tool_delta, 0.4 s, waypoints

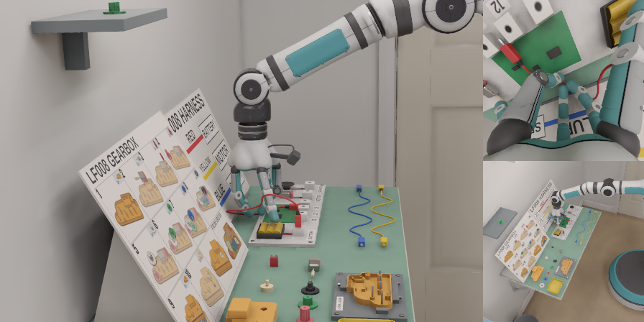R 10 498 1579, 0 100 -3, -100 0 0, 10, tips 0 -12 147, 111 -36 131, 8 11 147, -8 11 147, -113 -37 129. Camera 521, -1 24 97, 100 4 0

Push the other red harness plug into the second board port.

R500500501500500500490t500507497i494502505m496494497r503496497l508503507
